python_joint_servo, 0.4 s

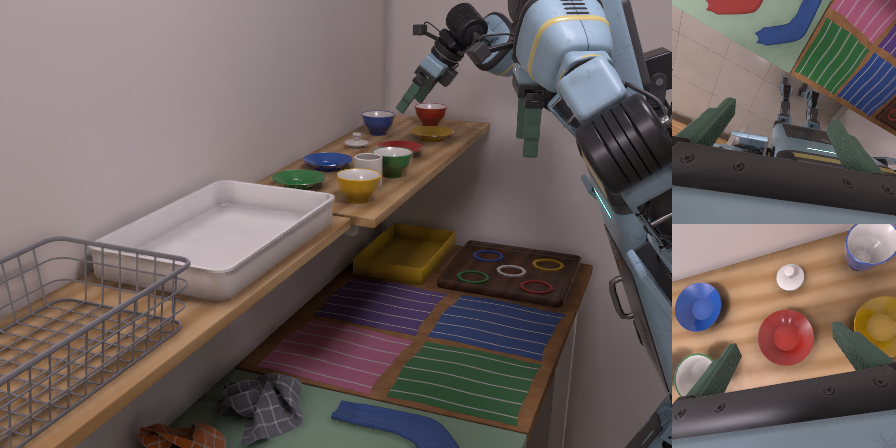R joints 154 62 -95 101 -93 99 53, 508 -397 484, 53 -18 -83, -30 -95 1, 110. L joints 163 40 -85 101 -41 115 -106, 313 189 542, 0 0 -100, 0 -100 0, 110. Torso joints 447. Base. Camera 451 1475 842, 11 -94 -33, -99 -12 0
right.servo_j([2.682, 1.077, -1.652, 1.761, -1.625, 1.725, 0.920])
right.gripper.move(0.110)
left.servo_j([2.842, 0.693, -1.492, 1.755, -0.708, 2.010, -1.845])
left.gripper.move(0.110)
torso.move(0.447)
base.move(0.000, 0.000, 0.000)

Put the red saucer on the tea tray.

right.servo_j([2.676, 1.080, -1.655, 1.758, -1.646, 1.716, 0.949])
